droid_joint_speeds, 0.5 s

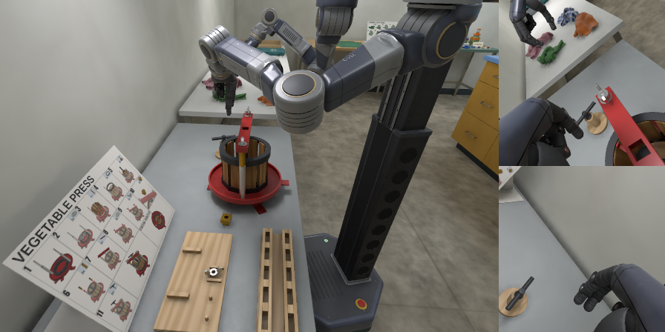R joints 106 48 -58 109 69 -92 -23, 341 -461 362, 0 0 -100, 99 12 0, 46, tips 15 16 124, 24 77 125, 7 77 125, -10 40 66, -22 39 60. L joints 6 71 -72 72 92 -74 -46, 445 -112 344, 0 -1 -100, 26 97 -1, 37, tips 15 -11 124, 15 -82 126, 6 -44 74, -10 -41 66, -21 -39 59. Torso joints 712. Base. Camera 548 718 666, -17 -82 -55, -98 19 1

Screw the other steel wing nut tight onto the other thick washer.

[0.00, 0.00, 0.00, 0.00, 0.00, 0.00, 0.00, 0.52, 0.000, 0.000, 0.000, 0.000, 0.000, 0.000, 0.000, 0.000, 0.000, 0.000, 0.000, 0.000, 0.000, 0.000, 0.000, 0.44, -0.06, -0.07, 0.23, -0.26, 0.18, 0.47, 0.61, 0.000, 0.000, 0.000, 0.000, 0.000, 0.000, 0.000, 0.000, 0.000, 0.000, 0.000, 0.000, 0.000, 0.000, 0.000, -0.001, 0.000, 0.000, 0.000]
